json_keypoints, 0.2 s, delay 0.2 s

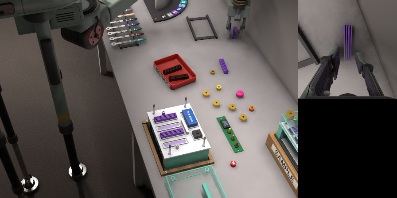R 858 81 29, 2 0 -100, 88 -47 1, 34. Base. Camera 110 -1181 1135, 20 66 -73, 96 -28 0
{"arm": {"points": [856.2, 80.9, 148.9, 834.1, 93.6, 28.5, 882.0, 67.9, 29.3]}, "base": [0.0, 0.0, 0.000]}

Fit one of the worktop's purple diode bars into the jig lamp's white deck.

{"arm": {"points": [855.9, 80.8, 144.9, 834.1, 93.7, 24.5, 882.0, 67.8, 25.3]}}
